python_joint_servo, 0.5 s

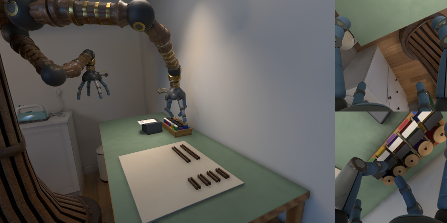R joints 52 88 -120 82 93 -56 54, 729 -414 125, 5 6 -100, 91 -41 2, 29, tips 0 -24 179, 128 0 171, -1 25 179, -128 0 170. L joints -85 58 95 137 -64 -110 41, 447 139 252, 0 0 -100, 0 -100 0, 195, tips 0 110 179, 110 0 179, 0 -110 179, -110 0 179. Torso joints 456. Base. Camera -55 -1157 409, 67 70 -24, 71 -70 -5
right.servo_j([0.913, 1.531, -2.092, 1.439, 1.627, -0.979, 0.937])
right.gripper.move(0.029)
right.move_thumb(0.000, -0.024, 0.179)
right.move_index(0.128, 0.000, 0.171)
right.move_middle(-0.001, 0.025, 0.179)
right.move_ring(-0.128, 0.000, 0.170)
left.servo_j([-1.482, 1.004, 1.653, 2.390, -1.109, -1.921, 0.722])
left.gripper.move(0.195)
left.move_thumb(0.000, 0.110, 0.179)
left.move_index(0.110, 0.000, 0.179)
left.move_middle(0.000, -0.110, 0.179)
left.move_ring(-0.110, 0.000, 0.179)
torso.move(0.456)
base.move(0.000, 0.000, 0.000)

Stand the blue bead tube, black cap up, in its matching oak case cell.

right.servo_j([0.995, 1.673, -2.026, 1.637, 1.676, -1.040, 1.011])
right.gripper.move(0.031)
right.move_thumb(0.000, -0.025, 0.179)
right.move_index(0.145, 0.000, 0.159)
right.move_middle(0.000, 0.025, 0.178)
right.move_ring(-0.146, 0.000, 0.157)
